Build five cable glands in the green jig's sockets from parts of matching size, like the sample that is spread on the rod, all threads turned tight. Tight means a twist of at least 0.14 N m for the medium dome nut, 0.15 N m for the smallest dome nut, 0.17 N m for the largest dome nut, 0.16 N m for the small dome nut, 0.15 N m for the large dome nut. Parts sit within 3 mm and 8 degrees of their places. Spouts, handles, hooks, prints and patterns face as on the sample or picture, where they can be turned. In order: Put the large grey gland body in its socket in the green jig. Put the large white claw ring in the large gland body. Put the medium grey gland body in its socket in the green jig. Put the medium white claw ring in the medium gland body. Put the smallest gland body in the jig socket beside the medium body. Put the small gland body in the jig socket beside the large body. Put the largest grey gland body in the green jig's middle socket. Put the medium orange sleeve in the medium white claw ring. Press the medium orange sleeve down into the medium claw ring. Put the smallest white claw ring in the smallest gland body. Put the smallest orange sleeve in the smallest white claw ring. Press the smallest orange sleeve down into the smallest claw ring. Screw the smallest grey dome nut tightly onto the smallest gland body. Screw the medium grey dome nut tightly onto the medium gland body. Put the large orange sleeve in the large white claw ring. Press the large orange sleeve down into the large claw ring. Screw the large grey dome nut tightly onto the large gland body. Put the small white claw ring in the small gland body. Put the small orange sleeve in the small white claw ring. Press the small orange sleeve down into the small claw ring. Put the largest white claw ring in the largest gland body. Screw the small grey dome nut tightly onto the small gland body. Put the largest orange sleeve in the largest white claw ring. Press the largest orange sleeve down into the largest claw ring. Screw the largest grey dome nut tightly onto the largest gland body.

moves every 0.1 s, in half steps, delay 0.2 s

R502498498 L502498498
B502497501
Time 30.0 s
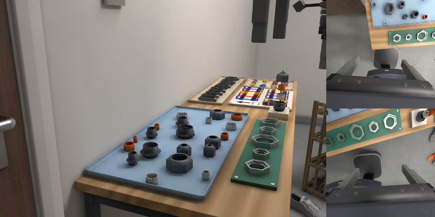C516 R609530452500600500555500583110e680451426 L545508380500600500555500583110e584451312

B509490505
B518481510
B527472515
B534465519
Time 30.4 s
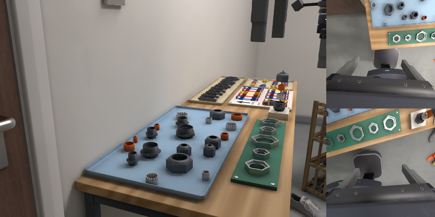C516 R607530456500600500554500584110e678451432 L543508383500600500554500584110e584451317

B538460521
B542455524
B543454524
B543455524
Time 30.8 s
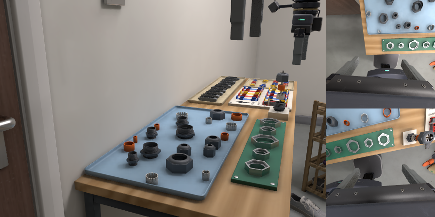C516 R596530477501600500548500587110e668451456 L537508400500600500548500587110e582451336

B541458522
B535464519
B528470516
B520478512
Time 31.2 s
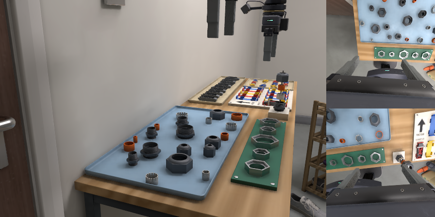C516 R582530499501600500542500591110e656451482 L529508418500600500542500591110e578451356

B511488507
hold
L501500496
hold
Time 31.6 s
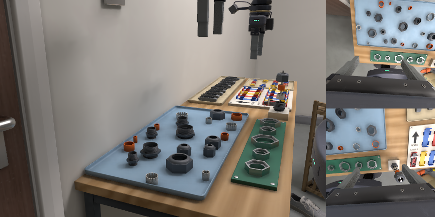C516 R577530505501600500540500592110e652451490 L526508422500600500540500592110e577451362

hold
hold
hold
hold
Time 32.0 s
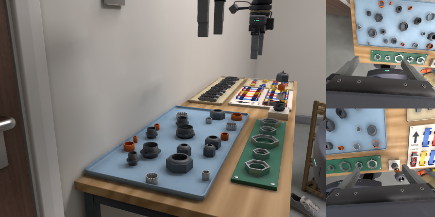C516 R577530505501600500540500592110e652451490 L526508422500600500540500592110e577451362

R509498517 L490516502500504500500
R518498538 L477536506500508500500
R528500560 L463560508500508500500
R536500573 L455572509500508500460
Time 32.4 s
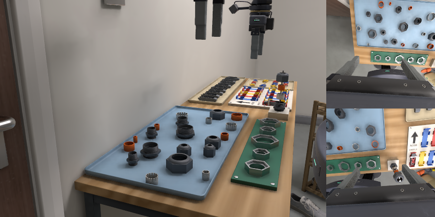C516 R579530509500600500540500592110e652451490 L524512423500600500543500590110e575451364

R539498581 L449578510500508502460
R540498585 L447582512500510502460
R537498583 L449582512500510500460
R537498579 L447582512502510500465
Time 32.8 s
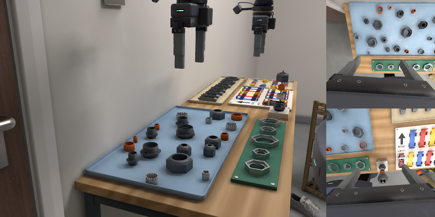C516 R587530526500600499540500592110e653451490 L513529426500600499549500587089e566455371

R530500560502500502500 L449582512502510502500
R521500541 L449584510500510502500
R511498519 L453586509500510502500
R503498504 L455586509502508502500
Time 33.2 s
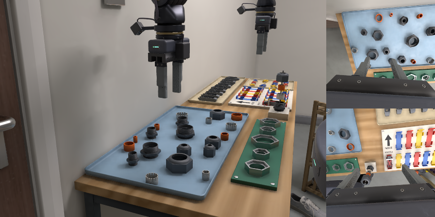C516 R593530540500600500540500592110e652451491 L501548428500600500555500583054e555462379

L463586508502508502500
R502498498 L471584507500508502500
L483570505500506500500
L492544501500504500500
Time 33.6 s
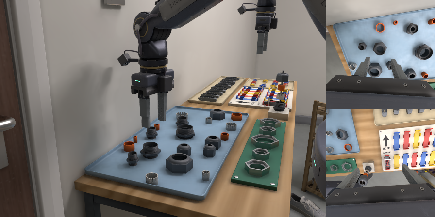C516 R593530541500600500540500592110e651451491 L492569431500600500561500579054e544471385

L498524498
hold
hold
hold
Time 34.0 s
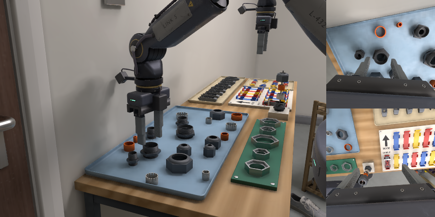C516 R593530541500600500540500592110e652451491 L491574431500600500562500578054e541475386

hold
hold
R501498496 L502496498
hold
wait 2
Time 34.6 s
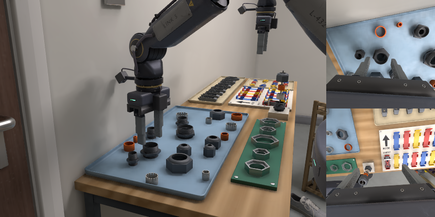C516 R593530540500600500540500592110e652451491 L491574431500600500562500578054e542474386

L502512500
L502524500
L502526500
L502518500
L502514498
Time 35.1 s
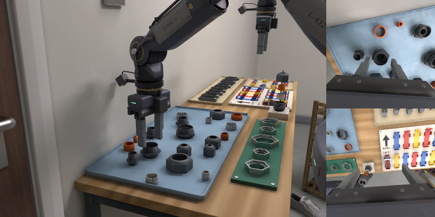C516 R593530540500600500540500592110e652451491 L491578431500600500562500578054e540476387

L500508498500502502478
L502506498
L502502498502500500500
hold
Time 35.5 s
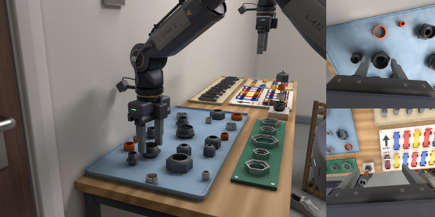C516 R593530540500600500540500592110e652451491 L491580431499600500563500578053e540477388

hold
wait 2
L502500500500500500492
hold
hold
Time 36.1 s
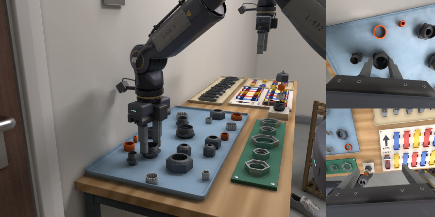C516 R593530540500600500540500592110e652451491 L491580431500600500562500578039e540477387

L502478500500500500500
L506456501
L535448517500494500500
L566458536500490500500
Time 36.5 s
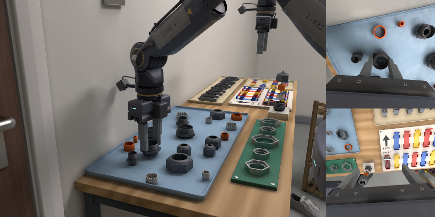C516 R593530540500600500540500592110e652451491 L492576431500600500562500578039e541475387

R502498500 L586472547500488500500
L593488550500486500500
L593496550500486500500
R502498498 L593498550500486500500
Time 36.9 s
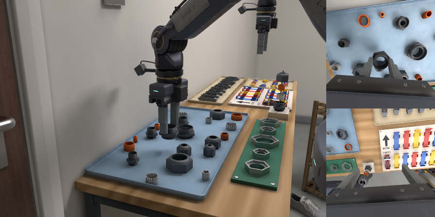C516 R593530541500600500540500592110e652451491 L509570441499600500555500584039e550467390

L593498550500486500500
L595500552502486498500
L593500552502486498500
L595498552500484500500
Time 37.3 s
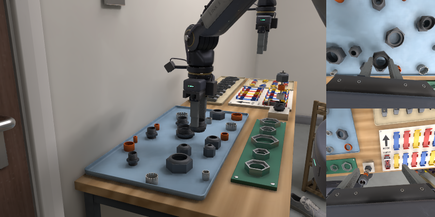C516 R593530541500600500540500592110e652451491 L528570452499600500546500589039e559464397

L595498550500484500500
L593498550502486500500
L593500550500486500500
L593500548500486498500
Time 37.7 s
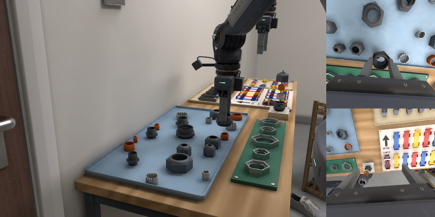C516 R593530541500600500540500592110e652451491 L552570466499600500534500594039e569462406

L591498548502486500500
L595500552502486500500
L591502550500486500500
L586504547500488500500
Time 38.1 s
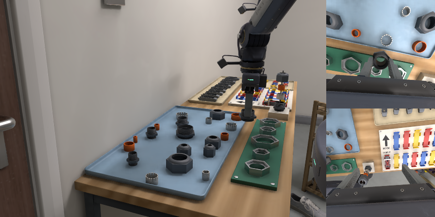C516 R593530541500600500540500592110e652451491 L572570477499600500523500597039e579462415

L570506535502490500500
L550508524502492498500
L524504510
L506500501500500500500
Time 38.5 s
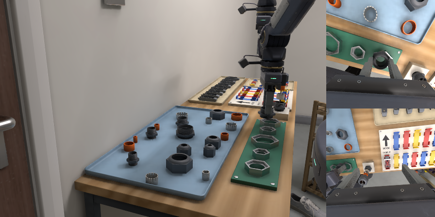C516 R593530541500600500540500592110e652451491 L585572484500600500517500599039e588465422

hold
hold
hold
hold
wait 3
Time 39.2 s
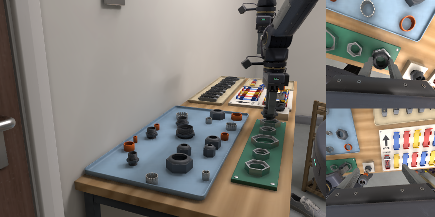C516 R593530541500600500540500592110e652451491 L585572485500600500517500599039e588465422

L505506495
L509512494
L507514495500500502500
L504514497
L502516498
L502516498
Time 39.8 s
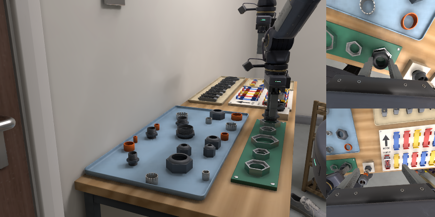C516 R593530541500600500540500592110e652451491 L587574484499600500517500599039e590466424

L500514498
L499512496
L499508496
hold
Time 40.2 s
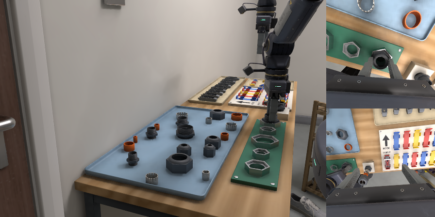C516 R593530541500600500540500592110e652451491 L587578484499600500517500599039e589467425

hold
L501502496500500500510
L501502496500500500508
hold
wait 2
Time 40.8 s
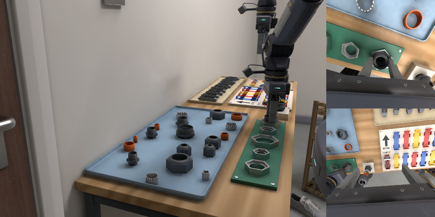C516 R593530541500600500540500592110e652451491 L587578484499600500517500599039e589468426

hold
L500488498
L500468498
L483458497500504500500
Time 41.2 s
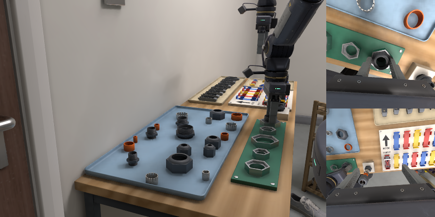C516 R593530541500600500540500592110e652451491 L587578484499600500517500599047e589467425

L452460491500512500500
L423472486500516500503
L408484484500518500500
L410496484500520500500
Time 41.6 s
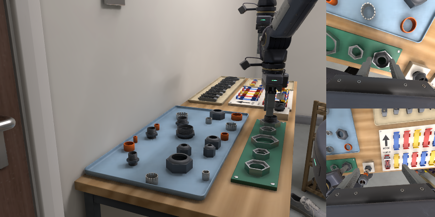C516 R593530541500600500540500592110e652451491 L577570483499600500524500597047e584465420

L408504484500520500500
L425512486500516500503
L450518490500512500500
L475516494500508500500
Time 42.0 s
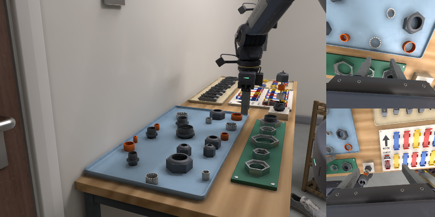C516 R593530541500600500540500592110e652451491 L560571480500600500536500593050e572467417

L491506497
hold
hold
hold
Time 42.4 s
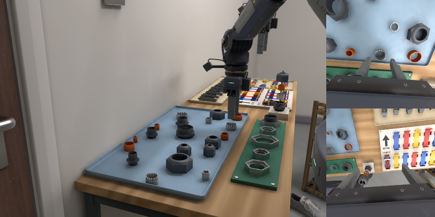C516 R593530541500600500540500592110e652451491 L555573479500600500540500592050e570468418

L497516496
L495532497
L495532497
L500524498
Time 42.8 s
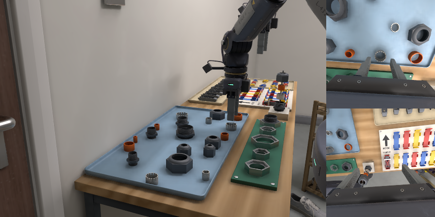C516 R593530541500600500540500592110e652451491 L554577479500600500540500592050e569470419

L502516498
L500512498500500500481
L500506498
hold
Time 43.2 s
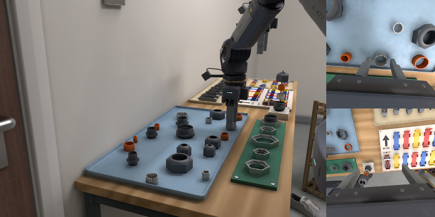C516 R593530541500600500540500592110e652451491 L554582479500600500540500592049e568472421

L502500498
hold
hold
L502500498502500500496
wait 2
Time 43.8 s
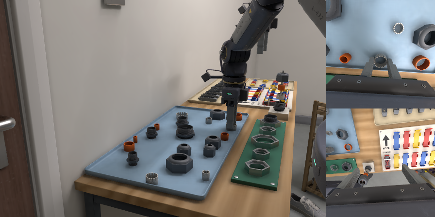C516 R593530541500600500540500592110e652451491 L554582479500600500540500592034e568472421

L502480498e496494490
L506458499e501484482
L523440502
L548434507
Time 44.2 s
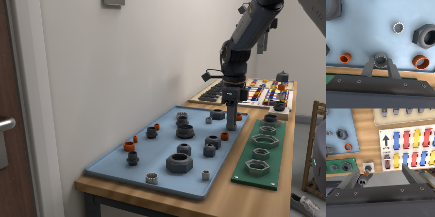C516 R593530541500600500540500592110e652451491 L554578479500600501540499592034e568470419

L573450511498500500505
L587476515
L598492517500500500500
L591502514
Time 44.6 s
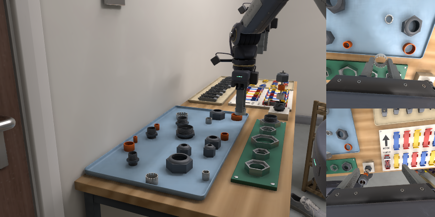C516 R593530541500600500540500592110e652451491 L566568482500600500540500592034e577465418

L570508509
L546510507
L523506502
hold
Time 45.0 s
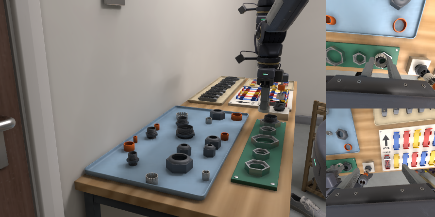C516 R593530541500600500540500592110e652451491 L584569485500600500540500592034e585465421

hold
hold
L507504495
L513510492
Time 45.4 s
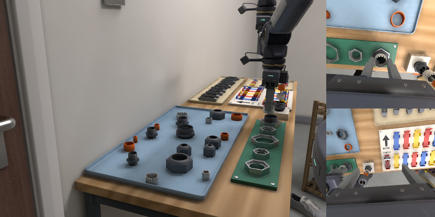C516 R593530541500600500540500592110e652451491 L585570485500600500540500592034e585465421

L511512492
L505510495
L502510498
L500510498
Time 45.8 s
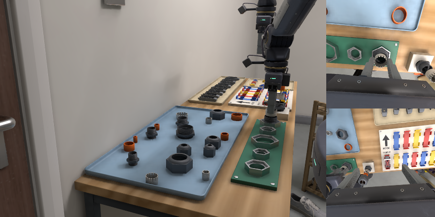C516 R593530541500600500540500592110e652451491 L587572484500600500540500592034e586465422

L500512498
L500512498
hold
hold
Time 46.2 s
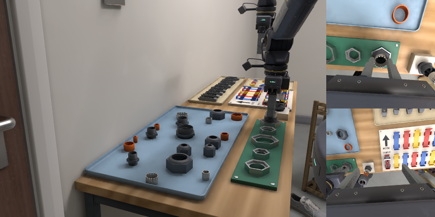C516 R593530541500600500540500592110e652451491 L586575484500600500540500592034e586467423

hold
L502500498500500500510
L502500498500500500508
hold
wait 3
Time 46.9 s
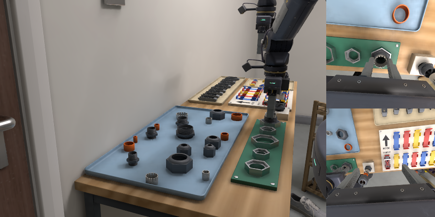C516 R593530541500600500540500592110e652451491 L586575484500600500540500592042e586467423

L497488496
L493468497500498500500
L472460500500496500505
L434468502500492500500
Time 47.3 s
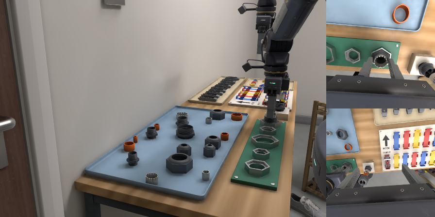C516 R593530541500600500540500592110e652451491 L586573484500600500540500592042e585466422

L407482501500490500500
L399492502500490500500
L395496502500490502500
L399498502500490502500
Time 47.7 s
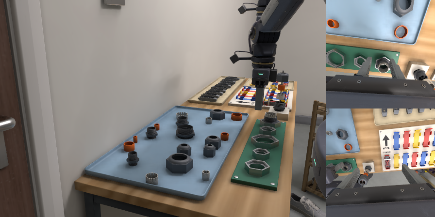C516 R593530541500600500540500592110e652451491 L568567485500600500533500594047e577466420

L397498500500488500500
L397498500502488500500
L397500502502490502500
L399502502500490502500
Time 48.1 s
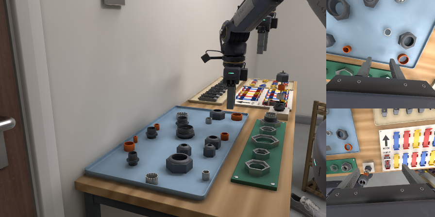C516 R593530541500600500540500592110e652451491 L545567486500600500525500597047e568472420

L401508502500490500500
L403514503500490500500
L419518501500492502500
L445524501500494502500
